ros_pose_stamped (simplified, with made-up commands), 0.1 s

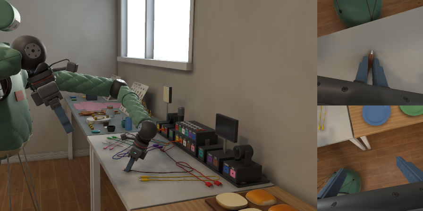R 394 -525 352, 41 8 -91, 20 -98 0, 110. L 603 -18 15, -40 14 -91, 34 94 0, 11. Base. Camera 498 -1392 549, 17 97 -17, 99 -17 2
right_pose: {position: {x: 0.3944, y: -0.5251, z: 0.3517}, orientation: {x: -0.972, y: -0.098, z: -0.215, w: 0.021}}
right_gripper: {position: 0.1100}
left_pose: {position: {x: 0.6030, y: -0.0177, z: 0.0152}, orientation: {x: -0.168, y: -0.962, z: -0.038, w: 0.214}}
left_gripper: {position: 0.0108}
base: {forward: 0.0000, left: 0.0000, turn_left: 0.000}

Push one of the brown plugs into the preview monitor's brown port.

right_pose: {position: {x: 0.3943, y: -0.5251, z: 0.3518}, orientation: {x: -0.972, y: -0.098, z: -0.215, w: 0.021}}
left_pose: {position: {x: 0.6028, y: -0.0174, z: 0.0152}, orientation: {x: -0.168, y: -0.962, z: -0.037, w: 0.213}}
left_gripper: {position: 0.0004}
